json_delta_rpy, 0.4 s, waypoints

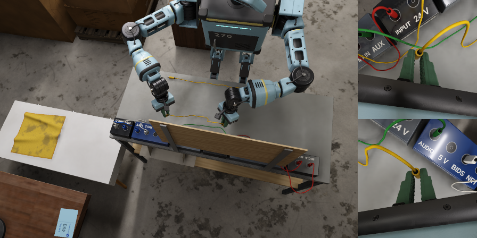R 562 -278 146, 31 8 -95, 71 -69 17, 12. L 556 40 145, 30 -9 -95, -71 -69 -16, 11. Base. Camera 1023 59 1441, -32 -19 -93, -23 97 -11

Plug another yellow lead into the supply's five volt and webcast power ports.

{"right": {"position": {"x": 61.7, "y": -46.4, "z": -15.2}, "rotation": {"roll": 18.0, "pitch": -8.3, "yaw": -11.2}, "grip": 0.00}, "left": {"position": {"x": 58.9, "y": -135.7, "z": -11.3}, "rotation": {"roll": -17.9, "pitch": -8.6, "yaw": 11.1}, "grip": 0.00}, "base": {"forward": 0.0, "left": 0.2, "turn_left": 0.0}}
